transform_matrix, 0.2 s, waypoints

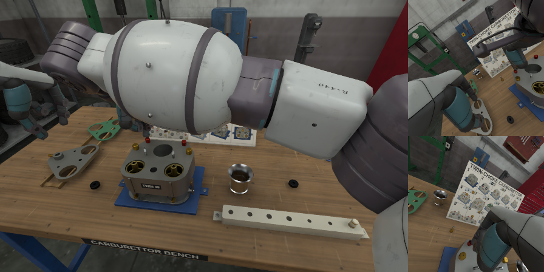R 782 84 985, 0 0 -100, 95 -32 0, 0, tips 30 55 100, 26 60 154, 8 54 93. L 703 280 1043, 0 1 -100, -100 2 0, 23, tips 21 -28 154, 23 -88 155, 8 -54 93. Camera 385 -147 1284, 80 14 -59, 16 -99 -1
right matrix: 0.316 0.949 0.005 0.782 0.949 -0.316 0.004 0.084 0.005 0.004 -1.000 0.985; gripper: 0.000; thumb: 0.030 0.055 0.100; index: 0.026 0.060 0.154; middle: 0.008 0.054 0.093
left matrix: -0.025 -1.000 -0.002 0.703 -1.000 0.025 0.008 0.280 -0.008 0.003 -1.000 1.043; gripper: 0.023; thumb: 0.021 -0.028 0.154; index: 0.023 -0.088 0.155; middle: 0.008 -0.054 0.093

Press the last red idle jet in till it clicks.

right matrix: 0.322 0.947 0.001 0.762 0.947 -0.322 -0.001 0.093 -0.001 0.001 -1.000 0.995
left matrix: -0.025 -1.000 -0.001 0.702 -1.000 0.025 0.009 0.279 -0.009 0.001 -1.000 1.044; index: 0.022 -0.088 0.155
